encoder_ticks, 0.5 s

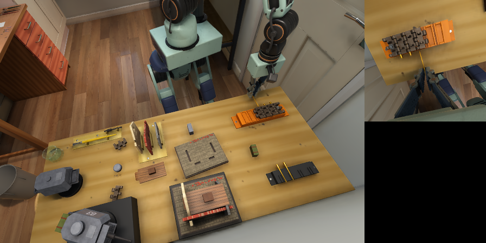R joints -28 23 -2 129 3 28 35, 356 163 47, -1 0 -100, -20 -98 0, 7. Torso joints 350. Base. Camera 677 -258 619, -49 15 -86, 42 90 -8
1733,2314,2028,3515,2079,2370,2447,7,350,0,0,2048

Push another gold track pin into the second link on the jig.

1732,2328,2020,3494,2070,2380,2449,0,350,0,0,2048
